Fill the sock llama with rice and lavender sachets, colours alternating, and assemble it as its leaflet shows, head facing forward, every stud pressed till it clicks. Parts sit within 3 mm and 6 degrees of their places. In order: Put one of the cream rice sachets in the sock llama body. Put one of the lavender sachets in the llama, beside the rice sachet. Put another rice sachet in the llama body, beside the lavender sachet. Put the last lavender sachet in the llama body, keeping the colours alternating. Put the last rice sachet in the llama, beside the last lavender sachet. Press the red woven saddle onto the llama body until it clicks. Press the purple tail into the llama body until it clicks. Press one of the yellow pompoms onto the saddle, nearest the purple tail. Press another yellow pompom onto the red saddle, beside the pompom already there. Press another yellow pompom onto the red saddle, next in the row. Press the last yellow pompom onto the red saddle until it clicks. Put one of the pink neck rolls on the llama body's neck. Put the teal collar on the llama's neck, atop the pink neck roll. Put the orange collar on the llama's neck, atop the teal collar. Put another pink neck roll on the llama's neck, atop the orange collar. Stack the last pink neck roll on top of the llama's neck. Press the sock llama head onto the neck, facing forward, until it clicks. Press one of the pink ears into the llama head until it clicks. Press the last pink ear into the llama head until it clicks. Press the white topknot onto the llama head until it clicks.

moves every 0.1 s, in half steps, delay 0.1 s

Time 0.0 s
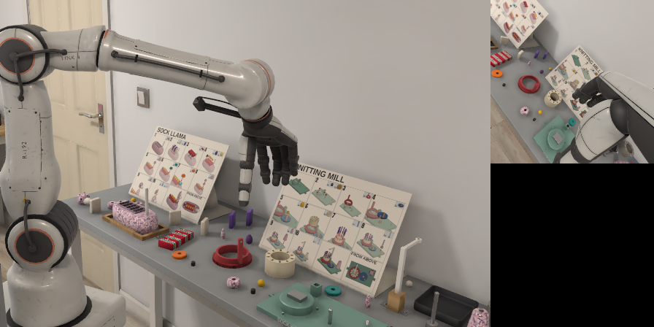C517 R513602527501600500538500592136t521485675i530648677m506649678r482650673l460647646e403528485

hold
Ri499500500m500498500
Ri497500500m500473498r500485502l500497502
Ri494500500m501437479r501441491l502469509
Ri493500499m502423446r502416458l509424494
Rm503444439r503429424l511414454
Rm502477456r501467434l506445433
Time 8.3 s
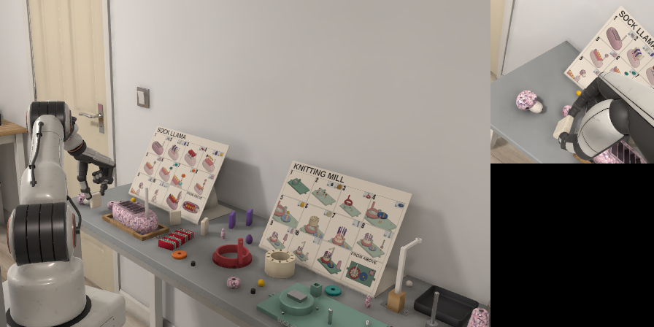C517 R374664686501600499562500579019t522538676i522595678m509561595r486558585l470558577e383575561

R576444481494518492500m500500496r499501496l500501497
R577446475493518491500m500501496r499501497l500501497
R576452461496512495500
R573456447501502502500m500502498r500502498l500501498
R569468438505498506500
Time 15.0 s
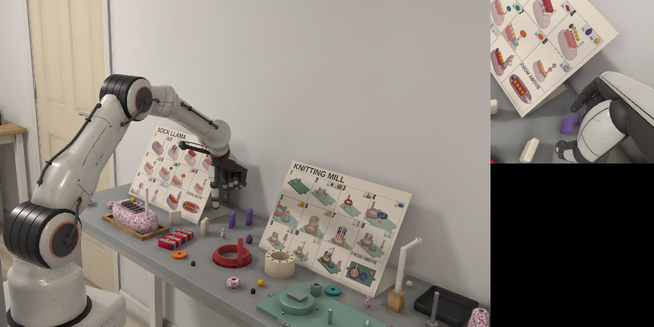C517 R492660660499600499531501595043t521522677i521611678m509562605r486557594l470556584e440562545

R519536511504486499500
R504524502
R497506500502498499500
hold
hold
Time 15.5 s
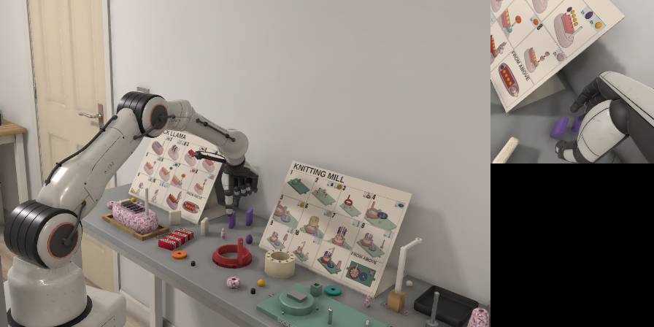C517 R497666663500600500523500597043t521522677i521611678m509562605r486557594l470556584e443567547

hold
R499498498
hold
R497500500
hold
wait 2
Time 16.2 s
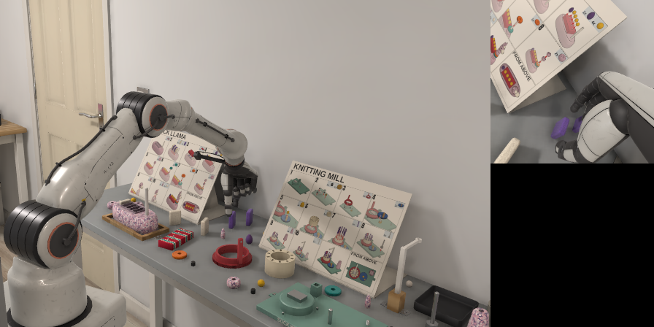C517 R497667663500600500523500597043t521522677i521611678m509562605r486557594l470556584e443567547

R500502503t500507500i500494500
R501508504500498500500
R500514503t500507500i500494500
R500516500t500505500i500494500
R499516498t500504500i500494500
R499514498t500504500i500494500
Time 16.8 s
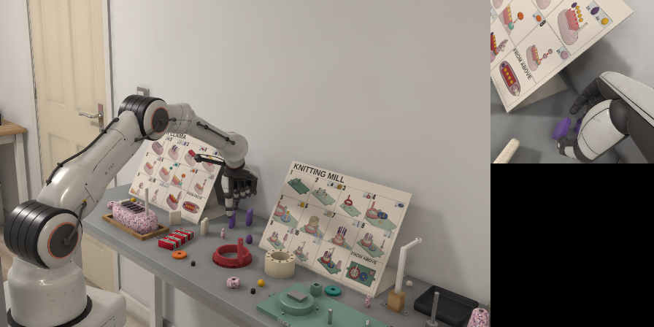C517 R497670664500600500522500598030t521531677i521602678m509562605r486557594l470556584e444569549

R500508500t500504500i500494500
Rt500504500i500494500
Rt500504500i500493500
Rt500505500i500493500
Rt500505499i500494498r500500499
